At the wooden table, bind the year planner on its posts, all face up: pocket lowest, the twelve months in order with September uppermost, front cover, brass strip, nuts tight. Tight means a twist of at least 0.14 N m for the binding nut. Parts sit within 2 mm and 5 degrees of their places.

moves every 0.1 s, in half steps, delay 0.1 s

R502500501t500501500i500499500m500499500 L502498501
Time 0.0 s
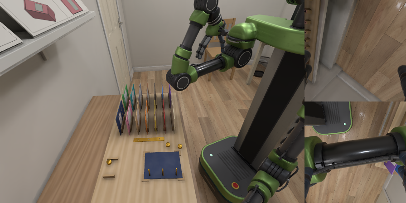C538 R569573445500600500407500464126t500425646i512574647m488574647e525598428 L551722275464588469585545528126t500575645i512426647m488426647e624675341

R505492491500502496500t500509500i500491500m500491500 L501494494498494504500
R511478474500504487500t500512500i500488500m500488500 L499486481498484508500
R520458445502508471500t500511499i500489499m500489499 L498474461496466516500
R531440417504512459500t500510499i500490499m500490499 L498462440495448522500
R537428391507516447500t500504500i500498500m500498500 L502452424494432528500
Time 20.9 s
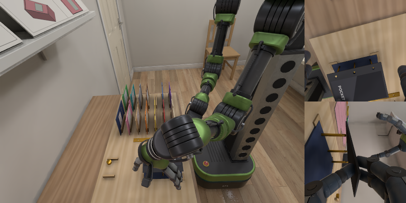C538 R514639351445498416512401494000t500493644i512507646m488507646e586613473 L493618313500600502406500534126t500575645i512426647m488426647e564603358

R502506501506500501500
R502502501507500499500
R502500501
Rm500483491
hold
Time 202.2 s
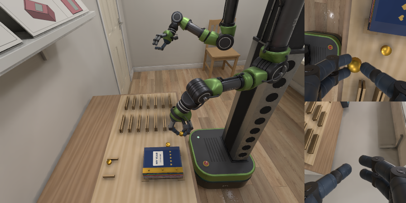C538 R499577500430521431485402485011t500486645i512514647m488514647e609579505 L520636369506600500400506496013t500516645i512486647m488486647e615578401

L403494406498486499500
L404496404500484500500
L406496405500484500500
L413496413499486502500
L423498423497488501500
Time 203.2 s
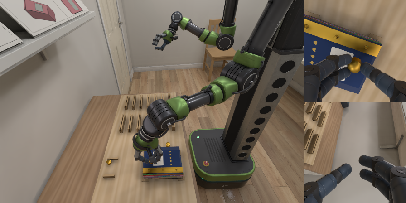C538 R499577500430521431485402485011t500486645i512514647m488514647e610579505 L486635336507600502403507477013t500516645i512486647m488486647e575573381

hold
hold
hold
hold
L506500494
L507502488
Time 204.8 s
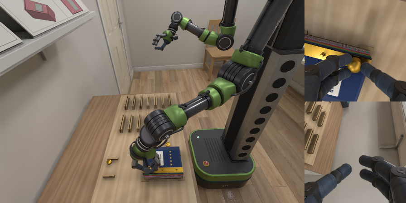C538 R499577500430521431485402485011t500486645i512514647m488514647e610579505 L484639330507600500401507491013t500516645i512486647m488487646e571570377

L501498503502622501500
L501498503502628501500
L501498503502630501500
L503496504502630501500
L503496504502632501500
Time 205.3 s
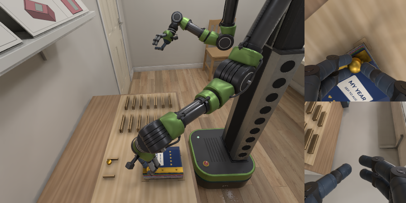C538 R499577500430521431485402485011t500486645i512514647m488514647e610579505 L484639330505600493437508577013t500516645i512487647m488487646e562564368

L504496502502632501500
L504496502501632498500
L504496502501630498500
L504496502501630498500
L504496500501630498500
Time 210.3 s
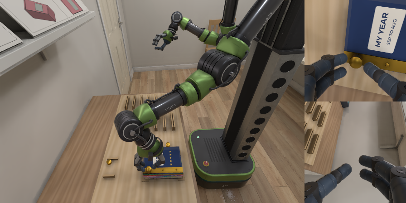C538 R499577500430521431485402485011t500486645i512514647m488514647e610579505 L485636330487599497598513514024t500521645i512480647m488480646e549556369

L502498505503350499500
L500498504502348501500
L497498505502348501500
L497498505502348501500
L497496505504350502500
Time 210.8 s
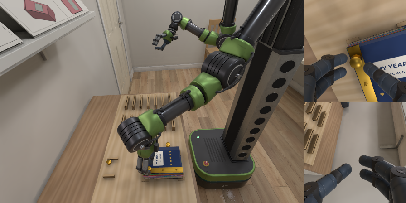C538 R499577500430521431485402485011t500486645i512514647m488514647e610579505 L484636331498599487521514597025t500521645i512480647m488480646e553557365

L498498504503350504500
L497498501501350503500
L496498498501350503500
L496500498499350502500
L499502497498348504500
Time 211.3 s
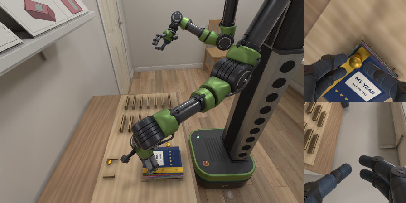C538 R499577500430521431485402485011t500486645i512514647m488514647e610579505 L484636330510599491431513571025t500521645i512480647m488480646e561564369

L501504498498352504500
L501504498498370504500
L501504498498394504500
L501508498498432504500
L502510501
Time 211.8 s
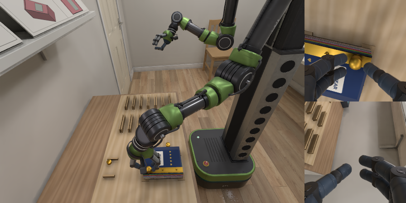C538 R499577500430521431485402485011t500486645i512514647m488514647e610579505 L484638330512599503403513481025t500521645i512480647m488480646e568569376

L502508501497488501500
hold
hold
L503498499500500500500
hold
hold
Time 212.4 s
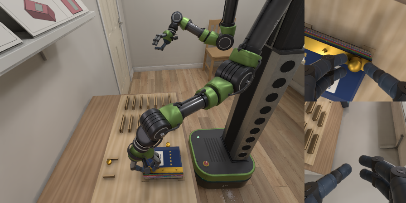C538 R499577500430521431485402485011t500486645i512514647m488514647e610579505 L484639330512599503404512476025t500521645i512480647m488480646e568569376

L502498501t500496500i500506499m500505500
hold
Lt500496500i500506500m500505500
Lt500496500i500505500m500505500
Lt500496500i500504500m500505500
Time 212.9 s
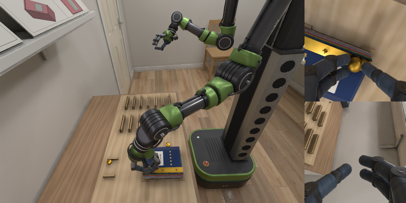C538 R499577500430521431485402485011t500486645i512514647m488514647e610579505 L484639330512599503404512476016t500517645i512485647m488484647e568569376

Lt500499500i500501500m500501500
Lt500492496i500507497m500506497
Lt500483492i500513494m500513494
Lt500478489i500517492m500517492
Lt500483492i500513495m500513495
L504502502500510500500i500513494
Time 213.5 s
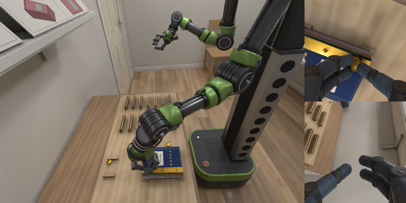C538 R499577500430521431485402485011t500486645i512514647m488514647e610579505 L484638330512599503404512476003t500509642i512489645m488489645e568569376

L503502504500532500500t500487494i500514494m500514494
L503502504500562500500t500486494
L502502505500592500500t500486493i500515493m500515493
L502502505500614500500
L503502506500626500500
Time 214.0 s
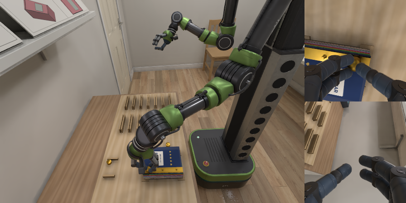C538 R499577500430521431485402485011t500486645i512514647m488514647e610579505 L484638330512599499401512505003t500509642i512489646m488489646e567568375

L504502505500630500500
L504502505503632499500
L505504503503632499500
L505504503503632499500
L506504501502632501500
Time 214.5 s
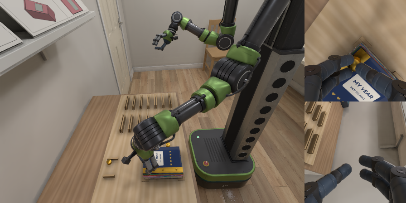C538 R499577500430521431485402485011t500486645i512514647m488514647e610579505 L484638331507599489444513582003t500509642i512489646m488489646e561563369

L506506501501632498500
L507506499501632498500
L507506499501632498500
L506506497501632498500
L506506497501632498500
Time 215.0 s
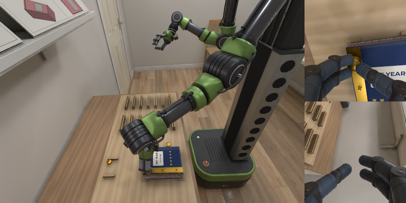C538 R499577500430521431485402485011t500486645i512514647m488514647e610579505 L485638331494599488544513589003t500509642i512489646m488489646e550554364

L505506496501632498500
L505506496499632497500
L503506495499632497500
L503506495498632499500
L501506494498632499500
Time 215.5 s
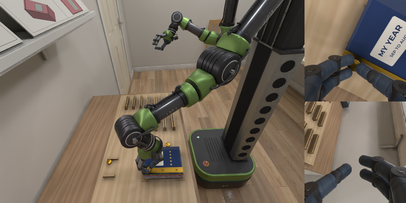C538 R499577500430521431485402485011t500486645i512514647m488514647e610579505 L485638330487599498598513516003t500509642i512490646m488489646e547554367

L500506496498632499500
L498506495498632499500
L498506495498632499500
L497506496498632499500
L496506498497632501500
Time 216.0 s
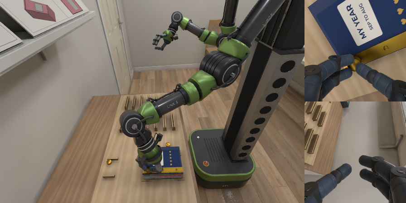C538 R499577500430521431485402485011t500486645i512514647m488514647e610579505 L485638330490599509576513437003t500509642i512490646m488489646e552559372

L496506498497632501500
L496506500497634501500
L496506500497634501500
L496506503499632502500
L498506504499622502500
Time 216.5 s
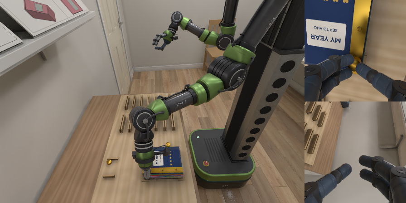C538 R499577500430521431485402485011t500486645i512514647m488514647e610579505 L484638329503599513482513402003t500509642i512490646m488489646e563567377

L500506504498606504500
L500506504498578504500
L503506504499546502500
hold
hold
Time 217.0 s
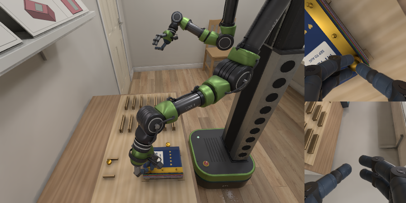C538 R499577500430521431485402485011t500486645i512514647m488514647e610579505 L484638329509599508431512429003t500509642i512490646m488489646e567569377

hold
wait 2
L503502504t500492497i500509496m500509496
L503498504t500503501i500498499m500499499
L504494502500496500500t500511504i500491501m500491501
L504488502500476500500t500513504i500489501m500490501
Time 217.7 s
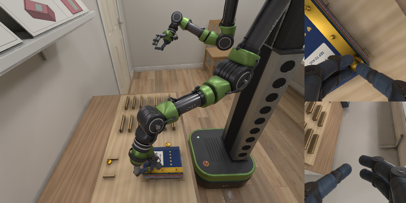C538 R498577500430521431485402485011t500486645i512514647m488514647e610579505 L484638329509599508429512431007t500511642i512487645m488487645e567569378

L503486499500448500500t500514504
L503486499500410500500t500506502i500496501
L504490497500380500500t500501500m500499500
L504494497499360502500t500498499
L506496497497352501500
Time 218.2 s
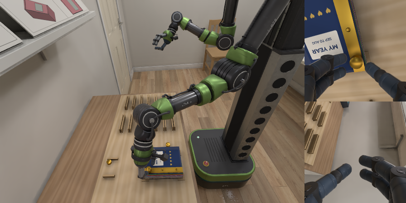C538 R499577500430521431485402485011t500486645i512514647m488514647e610579505 L485636330503599513475513404027t500523646i512479647m488479646e565568378

L505496498498350499500t500499500
L506498501498350499500
L505498503499350497500
L507498504499350497500
L507496504501350498500
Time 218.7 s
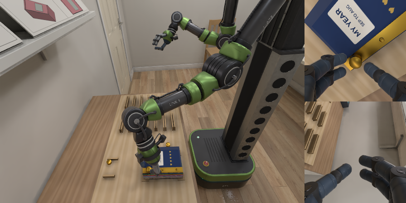C538 R499577500430521431485402485011t500486645i512514647m488514647e610579505 L485636330490599508574513434026t500522646i512479647m488479646e555562374

L506496506501350498500
L503496506501350498500
L503496506501350498500
L502496505503350499500
L502498505502350501500
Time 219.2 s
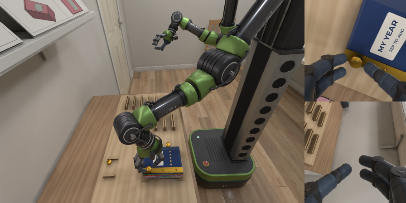C538 R499577500430521431485402485011t500486645i512514647m488514647e610579505 L485636330488599494593513535026t500522646i512479647m488479646e548554367

L500498504502350501500
L499498506502350501500
L498498504504348502500
L496498503504348502500
L496498503501348503500
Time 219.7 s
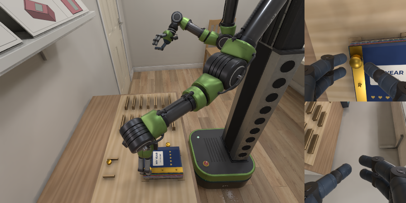C538 R499577500430521431485402485011t500486645i512514647m488514647e610579505 L484636331499599487511513599026t500522646i512479647m488479646e553557365

L497498501501350503500
L497498501501350503500
L498500499501350503500
L499502497499350502500
L499504497498352504500
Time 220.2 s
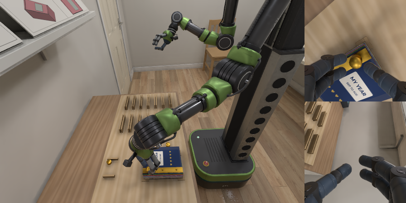C538 R499577500430521431485402485011t500486645i512514647m488514647e610579505 L484637330512599494417513554026t500522646i512479647m488479646e563565370

L499504497498370504500
L501506498498392504500
L501506498498432504500
L502510501
L502506501497488501500
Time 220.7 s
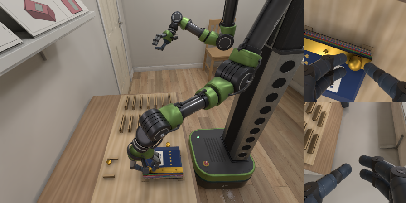C538 R499577500430521431485402485011t500486645i512514647m488514647e610579505 L484638330512599503403512477025t500522646i512479647m488479646e568569376

hold
hold
hold
Lt500495500i500505500m500504500
Li500506500
Lt500494500i500506500m500504501
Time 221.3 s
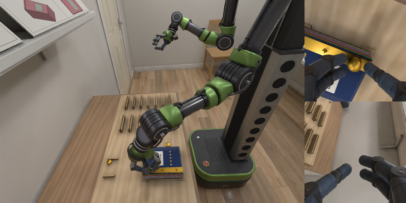C538 R499577500430521431485402485011t500486645i512514647m488514647e610579505 L484639330512599503404512476024t500521646i512480647m488480646e568569376

Lt500494500i500506500m500504501
Lt500499500i500506500m500505500
Li500501499m500506499
L504500502500504500500t500497499i500503499m500502499
L502500501500522500500t500487495i500508496m500507497
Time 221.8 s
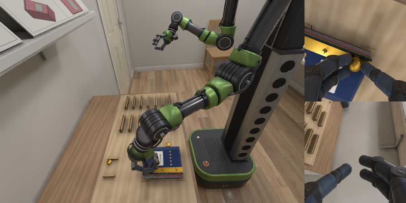C538 R499577500430521431485402485011t500486645i512514647m488514647e610579505 L484639330512599503404512476014t500517646i512486648m488486647e568569376

L501500503500544500500t500479491i500514494m500512495
L501498503500576500500t500481491
L502500505500604500500t500481491i500513495m500513495
L504504505500622500500t500487494i500514494
L504504505501630498500t500487494i500515494m500513494
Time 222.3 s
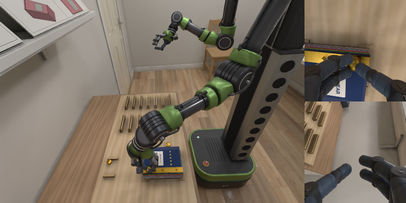C538 R499577500430521431485402485011t500486645i512514647m488514647e610579505 L483638330512599496403513522004t500509643i512488646m488488646e566567373

L504504505503632499500t500486494m500514494
L507504504503632499500t500485493i500516493
L508506502502632501500t500484492m500515493
L506506501502632501500i500517492m500516493
L507506499501632498500
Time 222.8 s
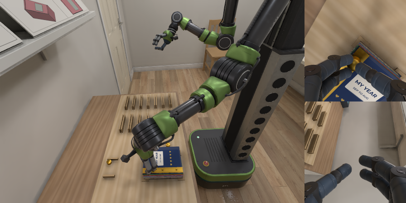C538 R499577500430521431485402485011t500486645i512514647m488514647e610579505 L484638331506599488453513587003t500509643i512488646m488488646e560562368

L507508499501630498500
L506508497501630498500
L506508497501630498500
L505508496501632498500
L505508496499632497500
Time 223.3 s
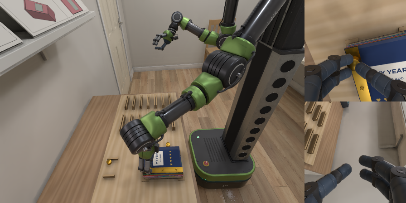C538 R499577500430521431485402485011t500486645i512514647m488514647e610579505 L485638331494599488543513589003t500509643i512488646m488488646e551555364

L503508495499632497500
L503508495499632497500
L501508494499632497500
L501508494498632499500
L501508494498632499500
